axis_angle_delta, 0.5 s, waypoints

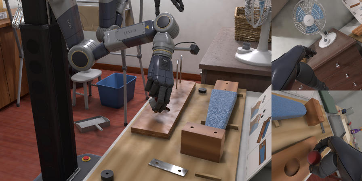R 457 -260 75, -29 -9 -95, 46 -88 -6, 38, tips 15 19 124, 24 72 125, 7 72 125, -10 42 56, -22 42 51. L 323 357 243, 34 0 -94, -94 0 -34, 96, tips 15 12 123, 21 -106 124, 4 -106 125, -13 -107 122, -28 -104 102. Base. Camera 705 -1077 477, -33 86 -39, 93 36 -1

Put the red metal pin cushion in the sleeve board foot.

right position: -0.3 -0.3 -0.3; rotation: 0.53 -0.83 0.19 25.4; gripper: 2.3; thumb: 0.2 2.3 -0.6; index: -0.2 -1.2 -0.3; middle: 0.0 -1.1 -0.3; ring: 0.0 0.0 0.0; little: 0.0 0.0 0.0
left position: 0.0 0.0 0.0; rotation: 0.61 -0.79 -0.02 0.1
base: 0.0 0.0 0.0
